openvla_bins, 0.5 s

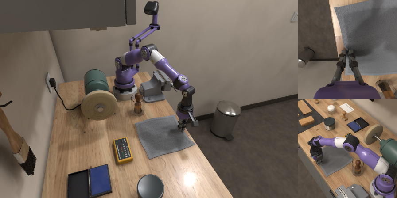R 156 139 830, -2 81 59, -94 18 -28, 5. Camera 618, 2 -80 -59

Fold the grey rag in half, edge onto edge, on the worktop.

121 120 118 128 128 128 1
